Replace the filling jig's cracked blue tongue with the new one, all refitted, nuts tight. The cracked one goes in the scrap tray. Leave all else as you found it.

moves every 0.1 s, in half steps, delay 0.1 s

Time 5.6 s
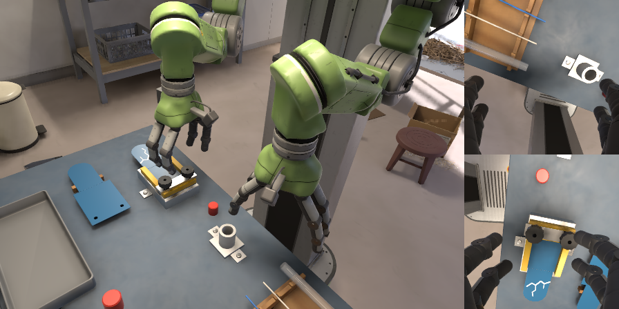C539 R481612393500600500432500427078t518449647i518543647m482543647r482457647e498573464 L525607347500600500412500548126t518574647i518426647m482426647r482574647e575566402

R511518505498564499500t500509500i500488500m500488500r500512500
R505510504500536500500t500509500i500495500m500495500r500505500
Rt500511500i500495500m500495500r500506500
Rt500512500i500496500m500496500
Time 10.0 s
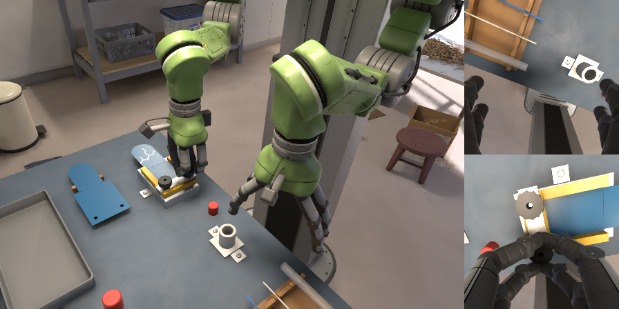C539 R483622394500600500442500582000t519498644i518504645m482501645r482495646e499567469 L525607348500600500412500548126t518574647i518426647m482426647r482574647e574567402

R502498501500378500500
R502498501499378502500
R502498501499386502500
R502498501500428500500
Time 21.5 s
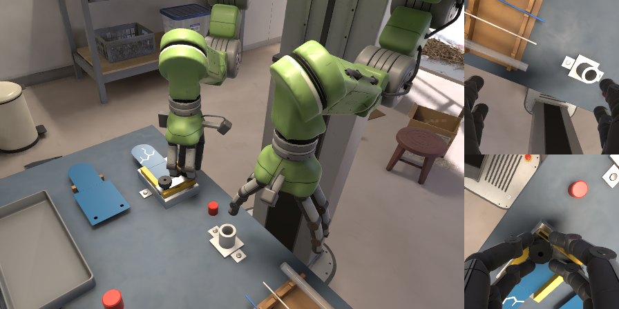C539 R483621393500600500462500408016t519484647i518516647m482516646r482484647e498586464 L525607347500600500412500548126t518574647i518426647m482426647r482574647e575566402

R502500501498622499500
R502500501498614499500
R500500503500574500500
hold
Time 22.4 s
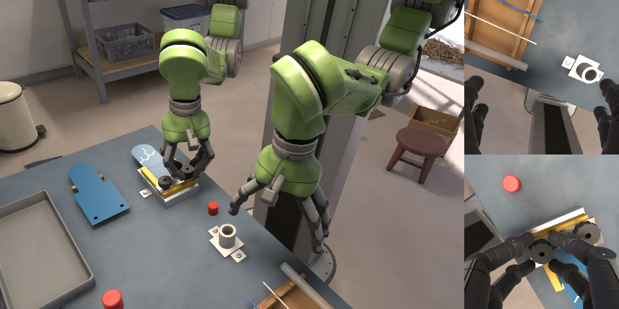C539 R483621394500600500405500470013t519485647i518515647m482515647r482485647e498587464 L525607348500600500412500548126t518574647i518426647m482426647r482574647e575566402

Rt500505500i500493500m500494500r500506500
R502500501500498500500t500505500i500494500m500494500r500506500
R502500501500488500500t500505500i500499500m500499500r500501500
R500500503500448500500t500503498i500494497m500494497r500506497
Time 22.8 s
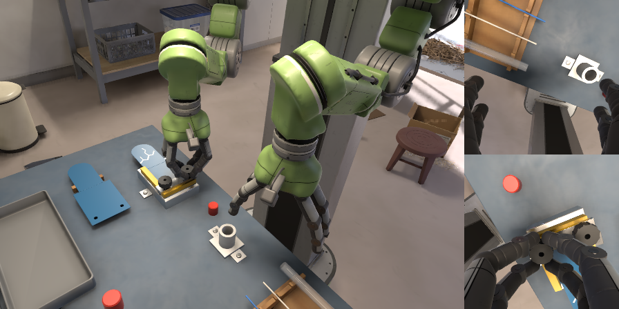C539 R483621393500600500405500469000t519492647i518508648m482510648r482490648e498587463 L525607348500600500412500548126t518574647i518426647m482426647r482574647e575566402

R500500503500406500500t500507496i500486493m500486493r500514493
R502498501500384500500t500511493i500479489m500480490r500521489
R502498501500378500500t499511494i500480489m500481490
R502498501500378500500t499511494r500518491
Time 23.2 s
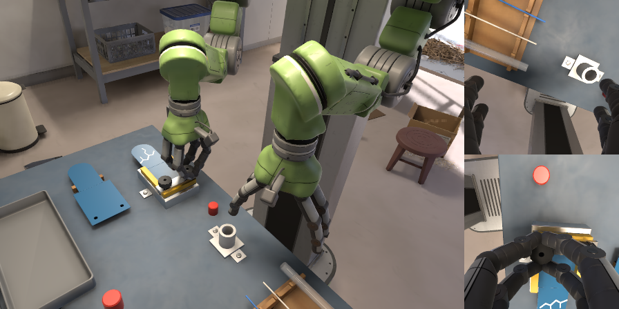C539 R483621394500600500437500423000t519495645i518506646m482506646r482494646e498584464 L525607347500600500412500548126t518574647i518426647m482426647r482574647e575566402

R502496501500380500500
R502496501500378500500
R502496501500378500500
R502496501500378500500
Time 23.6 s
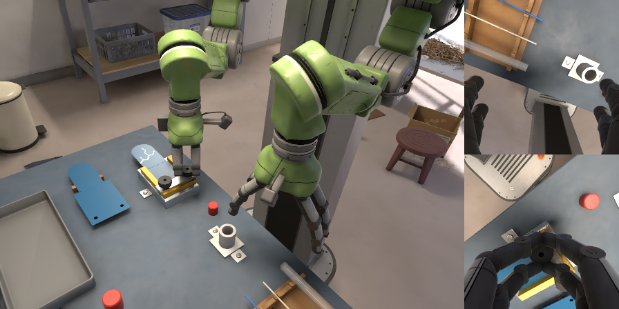C539 R483621394500600500520500402000t519495645i518505646m482505645r482494645e499581465 L525607347500600500412500548126t518574647i518426647m482426647r482574647e575566402

R502496501500380500500
R502496501499380502500
R500496500499378502500
R500496500500378500500
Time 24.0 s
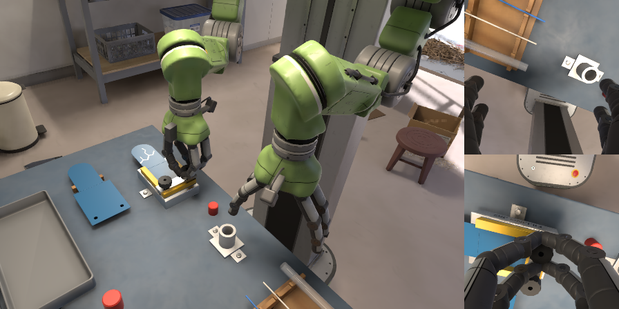C539 R483621394500600500588500453000t519495645i518505646m482505645r482494645e499577467 L525607348500600500412500548126t518574647i518426647m482426647r482574647e575566402

R500496503500378500500m500485492
R499496502500378500500
R500498500500378500500
R500496500500378500500
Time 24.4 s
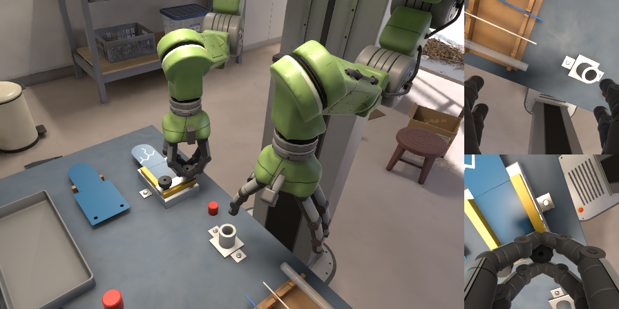C539 R483621394500600500592500539000t519495645i518506646m482503645r482497644e499573467 L525607348500600500412500548126t518574647i518426647m482426647r482574647e575566402

R500496500499378502500
R500496500499378502500
R500496500500378500500e500488503
R500496500500378500500
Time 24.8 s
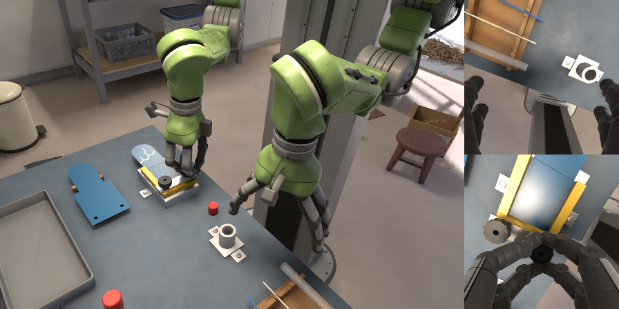C539 R483621394500600500528500596000t519495645i518506646m482503645r482498644e499569468 L525607348500600500412500548126t518574647i518426647m482426647r482574647e575566402

R500496500500378500500e500496500
R500496500500378500500e500500500
R501496498500378500500i500480490e500502500
R501496498500378500500e500502500
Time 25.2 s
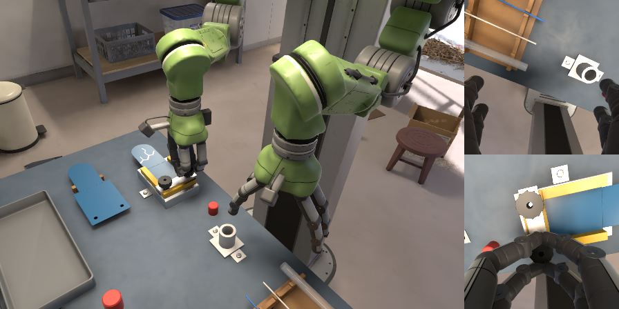C539 R483621394500600500443500582000t519495645i518506646m482503645r482497644e499568468 L525607348500600500412500548126t518574647i518426647m482426647r482574647e575567402

R501496498500378500500
R501496498500380500500e500500500 Le500498500
R503496500500386500500
R503496500500426500500
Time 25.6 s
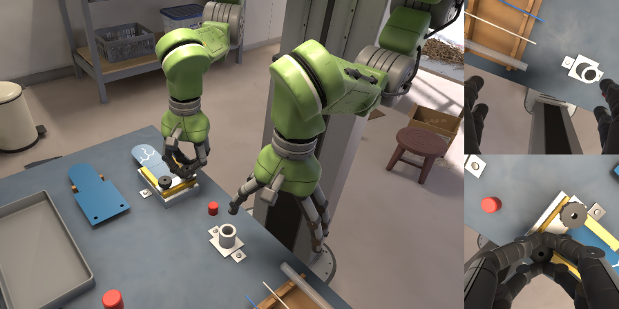C539 R483621394500600500400500508000t519495645i518505646m482503645r482498644e499568468 L525607348500600500412500548126t518574647i518426647m482426647r482574647e575566402

hold
hold
hold
Rt499510495i500483490m500487493r500512493
R503498500500510500500t499502499i500493496m500497498r500502498
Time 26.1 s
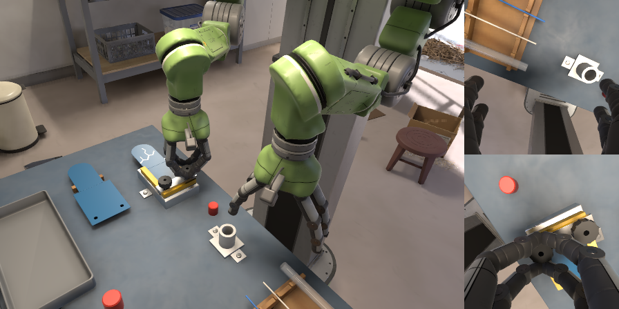C539 R483621394500600500403500475000t519495645i518505646m482503645r482497644e499567468 L525607348500600500412500548126t518574647i518426647m482426647r482574647e575566402

R503498500500552500500t499493501i500506499m500508501r500491501
R503496500498596499500t499490501i500510500m500512502r500487502
R503496500498618499500i500510501m500513502r500486503
R502500501500624500500i500509501m500509501r500488502
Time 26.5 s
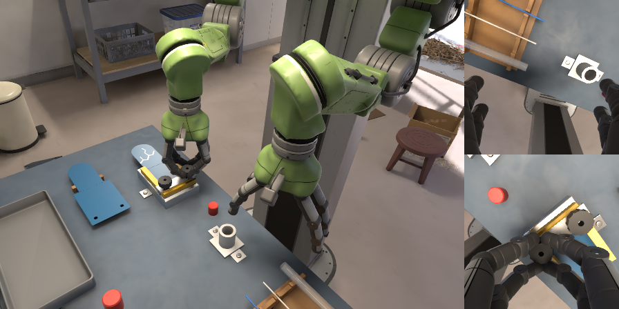C539 R483621394500600500400500509005t518489646i518509645m482509645r482492645e499569468 L525607348500600500412500548126t518574647i518426647m482426647r482574647e575566402

R500502503500626500500i500503500m500503500r500494501
R500500503500624500500m500499500r500500501
R500500503500622500500i500499500r500502500
R502500501500622500500
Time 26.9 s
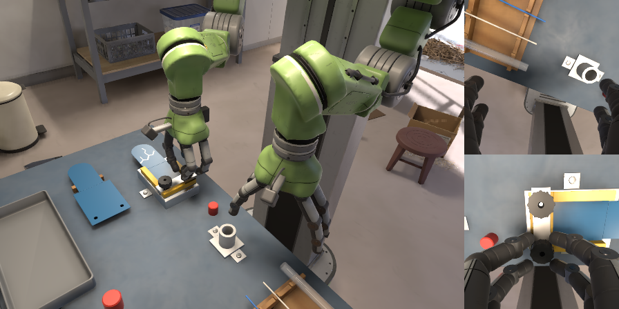C539 R483621394500600499445500584016t518484646i518516646m482517646r482482647e499574468 L525607347500600500412500548126t518574647i518426647m482426647r482574647e575566402

R502500501500622500500r500502499
R502500501500622500500r500501500
R502500501498620499500
R500498500498622499500
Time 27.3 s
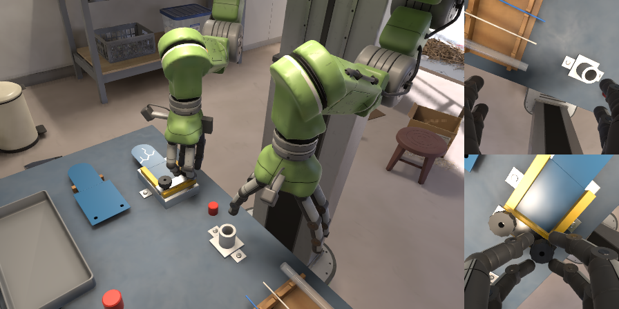C539 R483621394499600500531500595016t518484646i518516646m482515646r482484647e499578466 L525607348500600500412500548126t518574647i518426647m482426647r482574647e575566402

R499498502501622498500e499508494
R500500503501622498500
R502500501500622500500e500502500
R502500501500622500500e500498500
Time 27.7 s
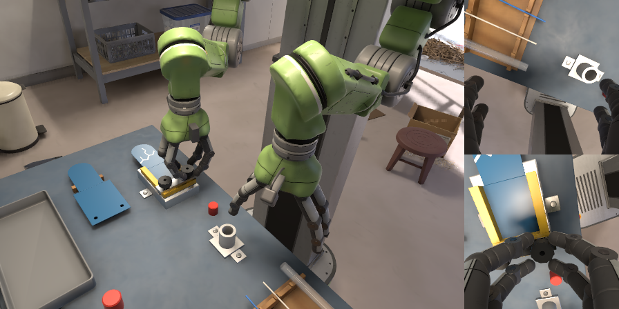C539 R483621394500600500593500536016t518484646i518516646m482515646r482484647e499581465 L525607347500600500412500548126t518574647i518426647m482426647r482574647e575566402

R502500501500622500500e500496500
R502500501500622500500e500500500
R500498500498622499500e500500500
R499498502498622499500e500500500
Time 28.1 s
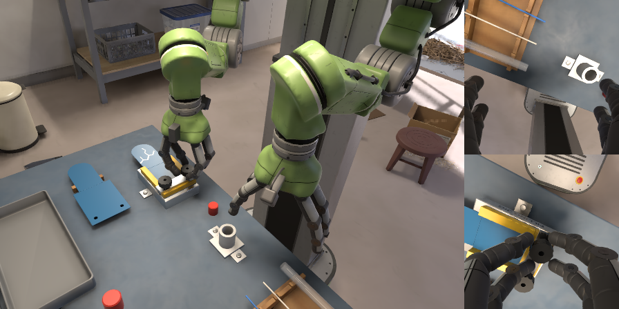C539 R483621394500600500587500450016t518484646i518516646m482515646r482484647e499581465 L525607347500600500412500548126t518574647i518426647m482426647r482574647e575566402

R500500503500622500500e500500500
R502500501500622500500e500500500
R502500501500622500500e500500500
R502498501500622500500e500500500
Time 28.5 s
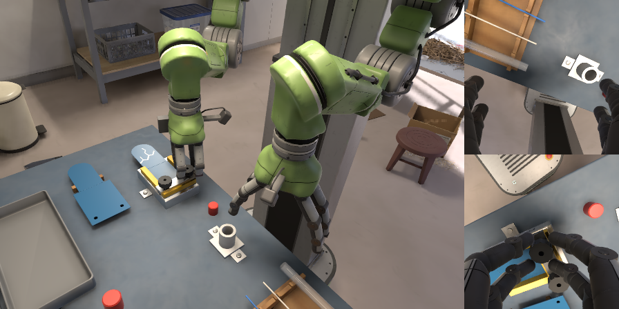C539 R483621394500600500505500400016t518484646i518516646m482515646r482484647e499581465 L525607348500600500412500548126t518574647i518426647m482426647r482574647e575566402

R500498503498622499500
R499500502497622500500e500512500
R500500500500622500500
R502500501500614500500
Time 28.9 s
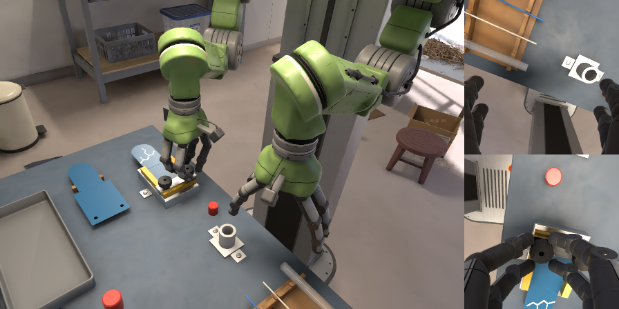C539 R483621394500600499434500425016t518484646i518516646m482515646r482484647e499582465 L525607347500600500412500548126t518574647i518426647m482426647r482574647e575566402

R502498501500574500500
hold
hold
hold
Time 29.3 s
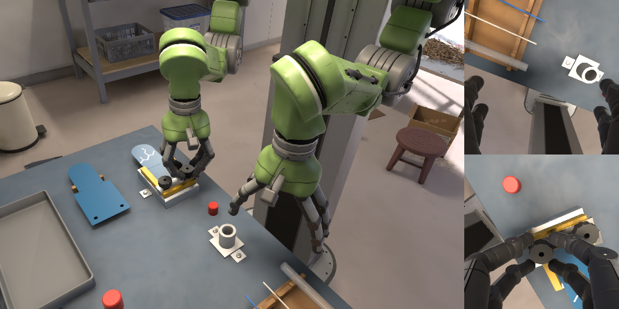C539 R483621393500600500404500471016t518484646i518516646m482515646r482484647e498584464 L525607347500600500412500548126t518574647i518426647m482426647r482574647e575566402

hold
hold
R499500502
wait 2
R500500503
hold
Rt500503500i500498500m500497500r500503500
Rt500505500i500496500m500495500r500506500
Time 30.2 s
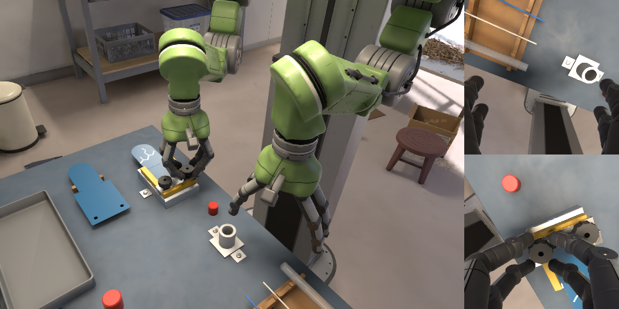C539 R483621394500600500405500470015t518484646i518516646m482515646r482484647e498584464 L525607348500600500412500548126t518574647i518426647m482426647r482574647e575566402

Ri500496500
R502500501500498500500t500505500i500496500m500495500r500506500
Rt501500500i500496500m500495500r500506500
R500498500500498500500t500499500i500496500m500495500r500506500
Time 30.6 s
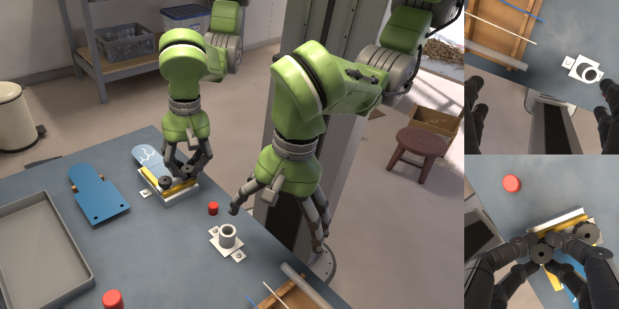C539 R483621394500600500405500469006t518490647i518511646m482510647r482490647e498584464 L525607348500600500412500548126t518574647i518426647m482426647r482574647e575566402

R499498502500490500500i500495500m500500499r500501499
R500500500500448500500i500495500m500501499
R500500500500406500500t500502499i500499499m500497499r500505498
R502498501500384500500t500507497i500493496m500489496r500513495
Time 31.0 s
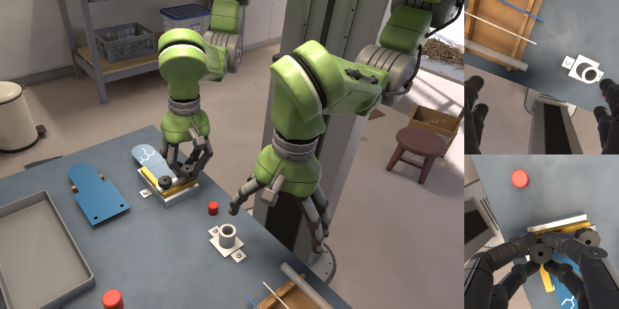C539 R482621394500600500421500438004t518488647i518508647m482509646r482490647e499583465 L525607348500600500412500548126t518574647i518426647m482426647r482574647e575566402

R502498501500378500500t500511495i500485492m500482492r500520491
R502498501500378500500t500513494i500479489m500480490r500522489
R500498503500378500500t500509495i500483491
R500498503500378500500t500510496
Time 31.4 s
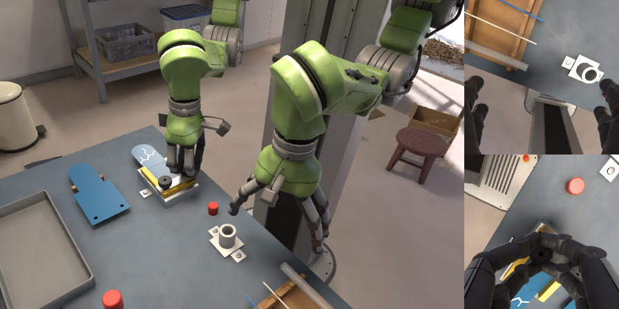C539 R483621394500600500487500401000t519493645i518504645m482505646r482494646e499580465 L525607347500600500412500548126t518574647i518426647m482426647r482574647e575566402

R500498503500378500500
R500498503500380500500t499496502i500501502m500502501r500501500
R499498502500380500500t499499500i500499500m500498499r500504498
R499498502500378500500t499505498i500491496m500490496r500512495
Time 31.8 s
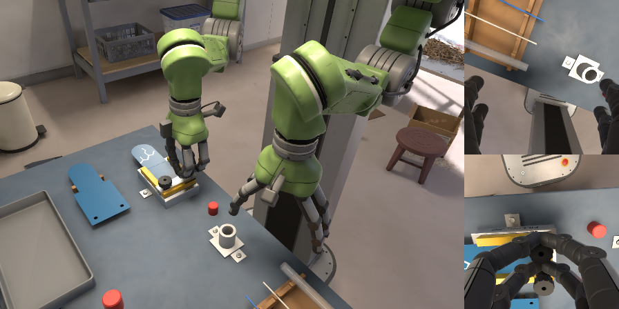C539 R483621394500600500568500427000t519492646i518506646m482507646r482494647e499576467 L525607347500600500412500548126t518574647i518426647m482426647r482574647e575566402

R499498502500376500500t500512495i500482491m500481491r500520490
R499498502500378500500t500512495i500481490m500480490r500521489
R500498500500380500500
R499498502500378500500i500483491r500518490
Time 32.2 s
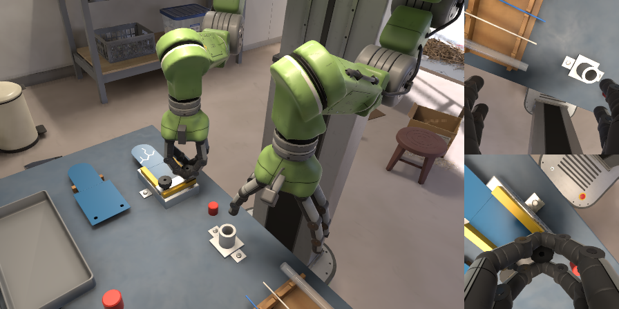C539 R483621394500600500600500507000t519496644i518504645m482503645r482498646e499573467 L525607347500600500412500548126t518574647i518426647m482426647r482574647e575566402

R499498502499378502500t499509496
R499498502499378502500
R499498502500378500500m500482491
R499498502500380500500e500494500
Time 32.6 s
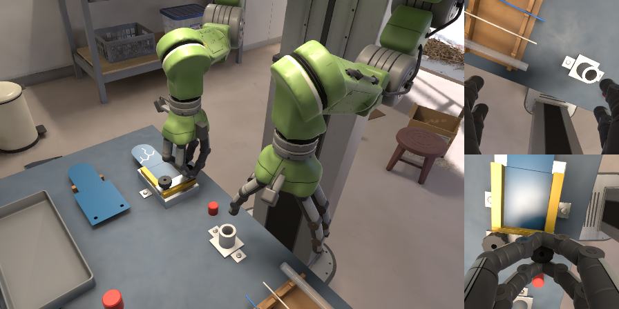C539 R483621394500600500557500582000t519497645i518503645m482503645r482498646e499569468 L525607348500600500412500548126t518574647i518426647m482426647r482574647e575566402

R499498502500380500500e500502500
R499498502499378502500e500504500
R500498500500378500500e500502500
R500498500500378500500
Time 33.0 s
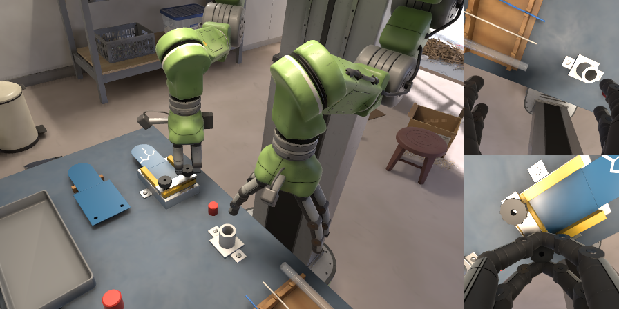C539 R483621394500600500463500593000t519496645i518503645m482503646r482498646e499568468 L525607348500600500412500548126t518574647i518426647m482426647r482574647e575566402

R500498500500378500500
R500498500499378502500
R500498500499378502500
R500498500500378500500
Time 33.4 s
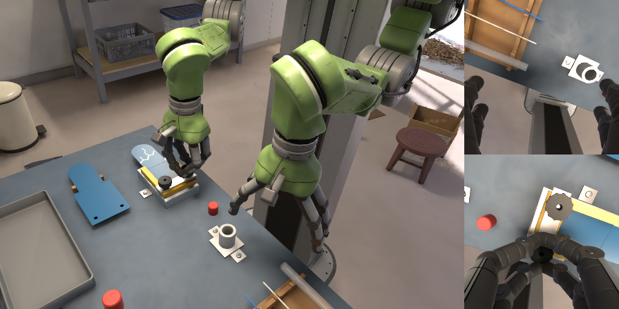C539 R483621394500600500408500540000t519496645i518503645m482503646r482497646e499565469 L525607348500600500412500548126t518574647i518426647m482426647r482574647e575566402

R500498500500386500500
R500498500500428500500
R500498500500472500500
hold
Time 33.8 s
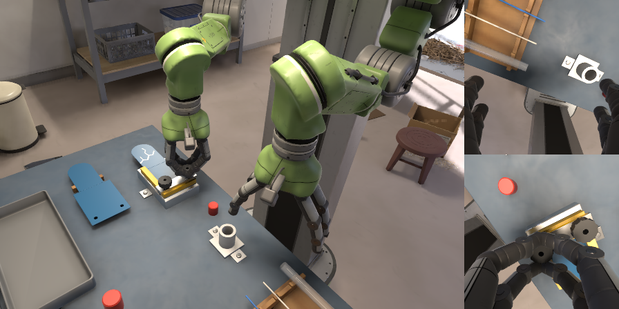C539 R483621394500600500403500475000t519496645i518503645m482503646r482497646e499562469 L525607348500600500412500548126t518574647i518426647m482426647r482574647e575566402

hold
Rr500518490
R500498500500510500500t500502497i500492495m500492494r500509494e500514500 Le500498500
R500496500500550500500t500488501i500510500m500509500r500491499
R502496501500594500500t499480502i500522502m500522501r500478501
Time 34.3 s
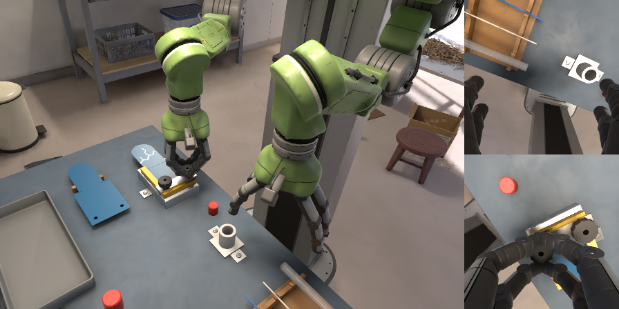C539 R483621394500600500402500478000t519495645i518503645m482503645r482497646e499563469 L525607348500600500412500548126t518574647i518426647m482426647r482574647e575566402

R502494501499616502500t499480502i500524502m500523502r500476502
R502496501499620502500t500488501i500518501m500518501r500478501
R502498501498620499500t500496500i500507500m500507500r500491500
R502500501498622499500i500501500m500501500r500499500
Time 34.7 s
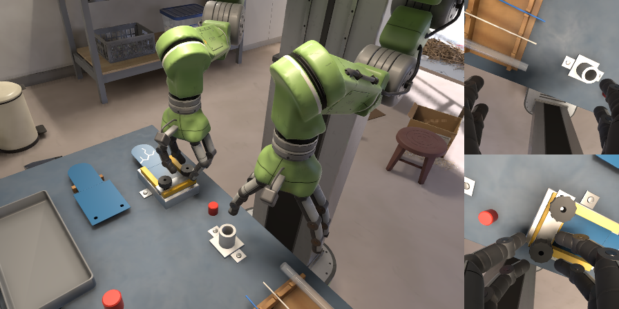C539 R483620394499600500420500560037t518474647i518526646m482526647r482472646e499569468 L525607348500600500412500548126t518574647i518426647m482426647r482574647e575566402

R500500503500620500500
R500500503500620500500
R502500501500620500500
R502500501501622498500r500501500
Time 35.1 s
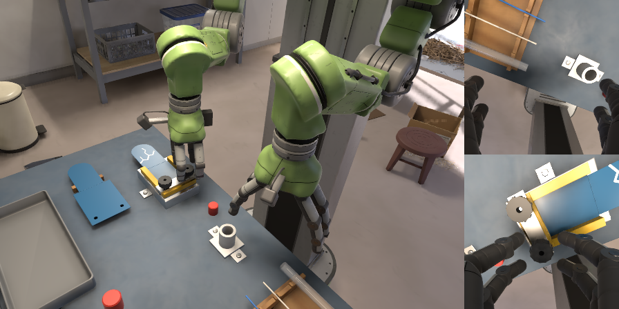C539 R483620394500600499484501599037t518474647i518526646m482526647r482473647e499572468 L525607348500600500412500548126t518574647i518426647m482426647r482574647e575566402

R500500500500620500500
R499500502500620500500
R502500501500620500500
R502498501500620500500
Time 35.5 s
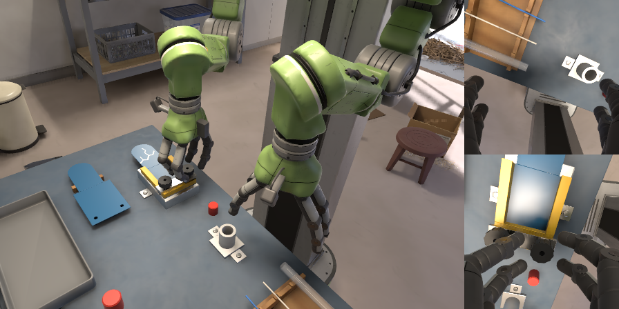C539 R483620394500600500566500575037t518474647i518526646m482526647r482474647e499577467 L525607348500600500412500548126t518574647i518426647m482426647r482574647e575566402

R502498501500620500500e499510494
R502500501498620499500
R500500503498620499500e500502500
R499500502500620500500e500496500
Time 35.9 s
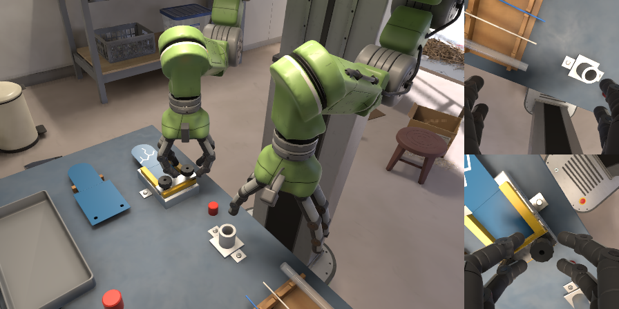C539 R483620394500600499599500486037t518474647i518526646m482526647r482474647e499581466 L525607348500600500412500548126t518574647i518426647m482426647r482574647e575566402

R499500502500620500500e500494500
R502500501500620500500e500500500
R509498501498620499500e502500501
R512498501498620499500e500500503
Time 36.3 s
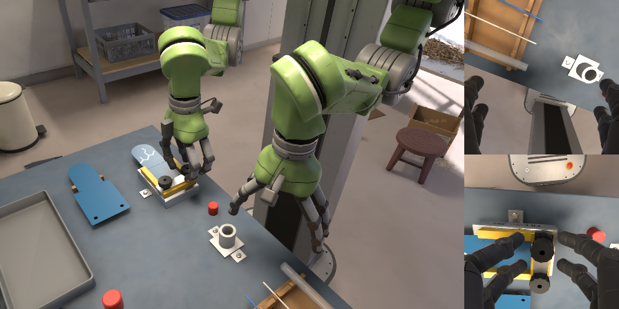C539 R483620394499600500562500421037t518474647i518526646m482526647r482474647e499580466 L525607348500600500412500548126t518574647i518426647m482426647r482574647e575566403

R514498498498620499500e500500500
R513500492500622500500e499502494
R511502488500620500500e498508486
R506502485500620500500
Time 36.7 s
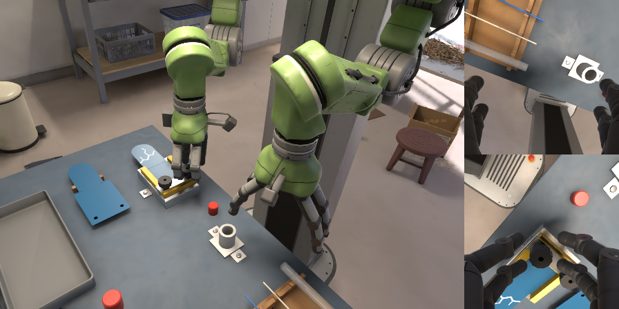C539 R485620393500600500479500402037t518474647i518526646m482526647r482474647e499580465 L525607348500600500412500548126t518574647i518426647m482426647r482574647e575566402

R496504485498620499500
R491502489498612499500
R491502496500572500500
R497500500500528500500
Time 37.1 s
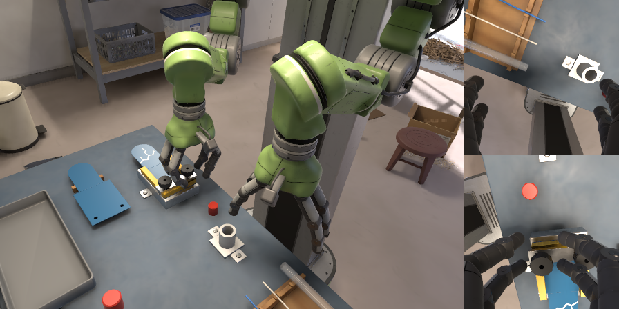C539 R485621390500600500412500452037t518474647i518526646m482526647r482474647e498584461 L525607347500600500412500548126t518574647i518426647m482426647r482574647e575566402

hold
hold
Rt500503500i500498500m500497500r500503500
R502500501500498500500t500505500i500496500m500495500r500505500
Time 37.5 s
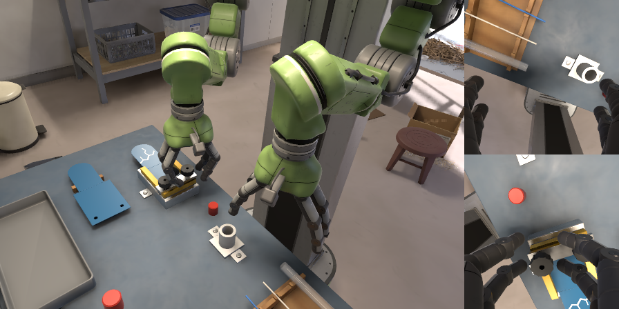C539 R484621390500600500407500463037t518474647i518526646m482526647r482474647e498585461 L525607348500600500412500548126t518574647i518426647m482426647r482574647e575566402

R502500501500496500500t500505500i500496500m500495500r500505500
Rt500505500i500496500m500495500r500505500
R500500503500498500500t500505500i500496500m500495500r500505500
R500500503500498500500t500505500i500496500m500495500r500505500
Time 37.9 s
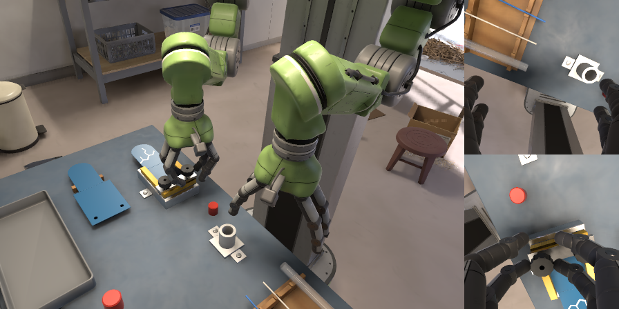C539 R484621390500600500408500462027t518479647i518522646m482521647r482479647e498585461 L525607347500600500412500548126t518574647i518426647m482426647r482574647e575566402

Rt500505500i500496500m500500499r500499500
R502500501500498500500t500505500i500496500m500500499r500499499
Rt500505500i500496500
R500500500499496502500t500505500i500496500m500500501
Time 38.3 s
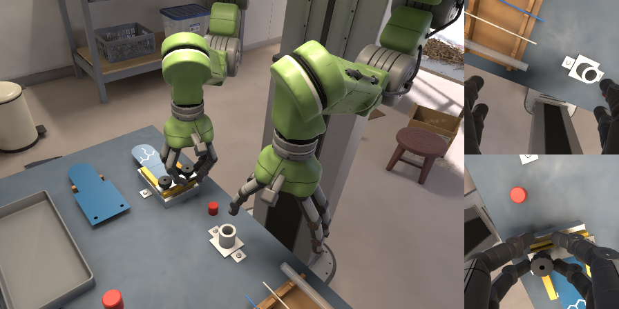C539 R484621390500600500408500461016t518486647i518517646m482520646r482480647e498585461 L525607347500600500412500548126t518574647i518426647m482426647r482574647e575566402

Rt500505500i500496500m500501500
R500498503500498500500t500505500i500496500r500499500
R500498503500498500500t500505500i500496500
R500500503500490500500i500496500
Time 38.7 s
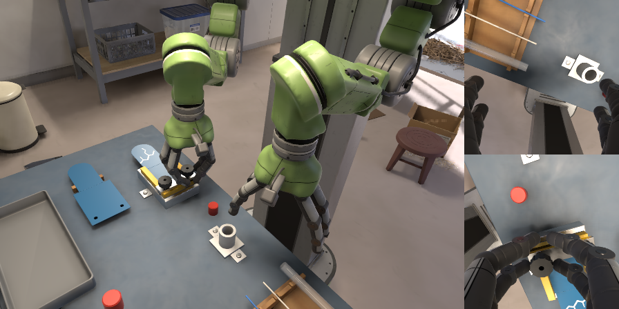C539 R484621390500600500409500459005t518492647i518513646m482521647r482479646e498585461 L525607348500600500412500548126t518574647i518426647m482426647r482574647e575566402

R506500505500450500500i500495500
R512498511500406500500i500495500
R514498515500384500500i500495500
R512500518500380500500t500503499i500497499m500497500r500503500e504478525
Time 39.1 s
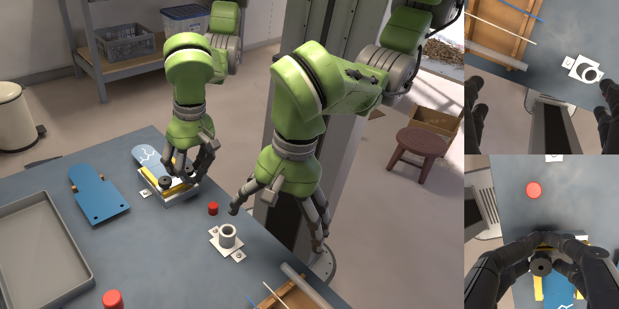C539 R486621390500600500429500430000t518495647i518509647m482521646r482478646e498584462 L525607347500600500412500548126t518574647i518426647m482426647r482574647e575566402

R506500519500380500500t500505498i500495497m500495499r500505499
R502498518500380500500i500495497m500495499r500505499
R499500519500378500500t500502499i500497499m500499500r500501500
R494500518500378500500t500504498i500493498m500495499r500504499
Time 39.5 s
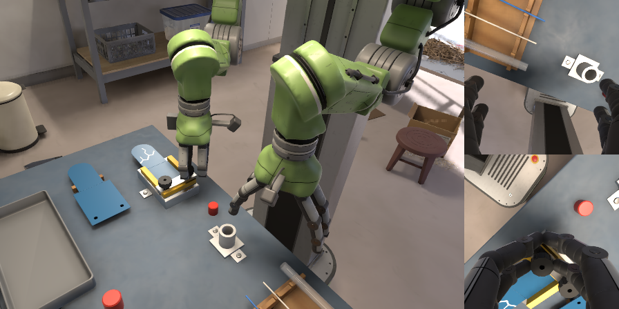C539 R487621394500600500508500400000t518496647i518508647m482520646r482480646e499579467 L525607348500600500412500548126t518574647i518426647m482426647r482574647e575566403

R490500517502380501500
R487500515502380501500
R485500511500378500500
R483500507500378500500t500503498i500494497
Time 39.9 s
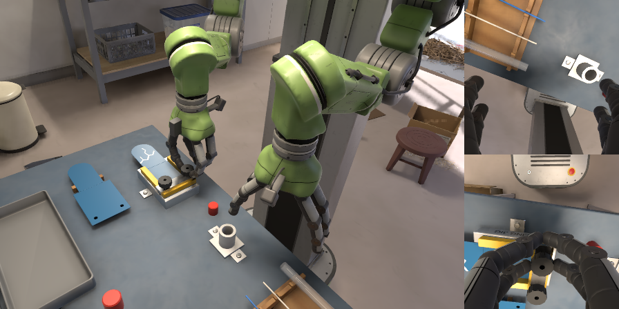C539 R485621397500600500582500443000t518496647i518508647m482520646r482480646e500575471 L525607348500600500412500548126t518574647i518426647m482426647r482574647e575566403

R482500504500380500500
R483500500500380503500i500495497
R484500496500378503500i500495498
R486500492500380500500
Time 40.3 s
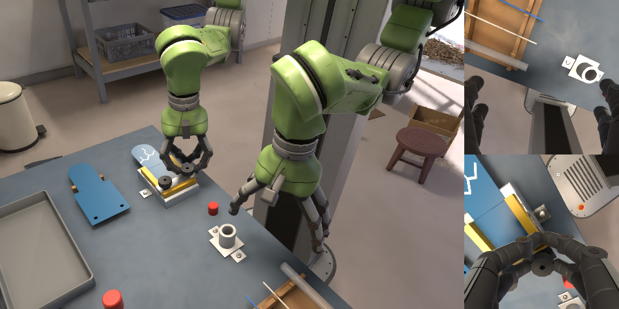C539 R481621398500600500596500527000t518495646i518507646m482520647r482480646e500571472 L525607348500600500412500548126t518574647i518426647m482426647r482574647e575566403

R485500489500380500500i500495498e498494486
R489500487500380500500t500503499e496504485
R494500484499378502500
R497498483499386502500i500496498e496498485
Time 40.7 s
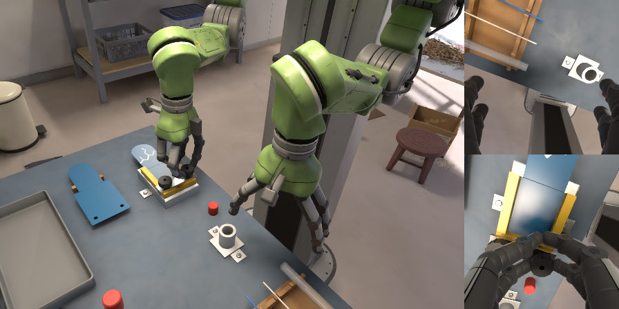C539 R479621396500600500541500591000t518495646i518508646m482519646r482480646e500569469 L525607348500600500412500548126t518574647i518426647m482426647r482574647e575566403

R499496492500428500500e497502490
R500494497500472500500t500503498
R500488500
R502484501
